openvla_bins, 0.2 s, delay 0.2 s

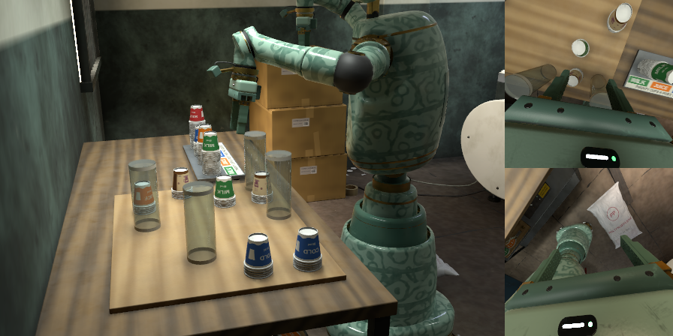R 197 -450 1959, 2 95 31, 26 -31 92, 110. L -38 -105 1327, -13 97 20, -25 -23 94, 69. Base. Camera 519, -2 -95 -31

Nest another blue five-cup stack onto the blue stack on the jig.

128 128 128 128 128 128 255 142 140 94 125 107 125 160 128 128 128
